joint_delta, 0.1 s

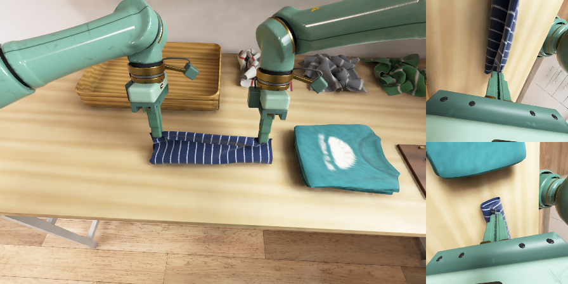R joints 122 16 -126 85 -76 87 -64, 494 -98 851, -34 0 -94, -94 0 34, 2. L joints 93 31 -81 91 145 -130 18, 489 148 861, -34 0 -94, -94 0 34, 2. Torso joints 215. Base. Head 3 54. Camera 195 4 1238, 58 3 -81, 5 -100 0

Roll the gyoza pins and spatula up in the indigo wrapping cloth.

R485485496457506523465498 L497482493455508488483498 B500500500
